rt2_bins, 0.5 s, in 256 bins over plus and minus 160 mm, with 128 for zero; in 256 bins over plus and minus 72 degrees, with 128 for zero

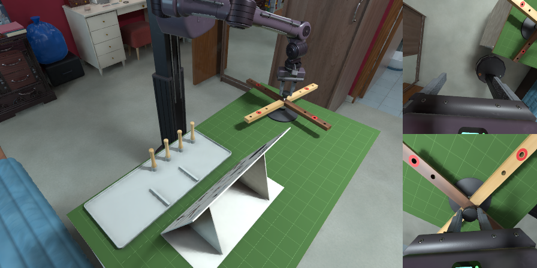R 556 12 113, 0 0 -100, -93 -38 0, 34. L 338 406 360, 0 0 -100, 0 -100 0, 110. Base. Camera 711 -1063 761, -37 65 -67, 87 49 0

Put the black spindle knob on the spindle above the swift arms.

0 128 128 124 128 128 128 198 128 128 128 128 128 128 0 128 128 128
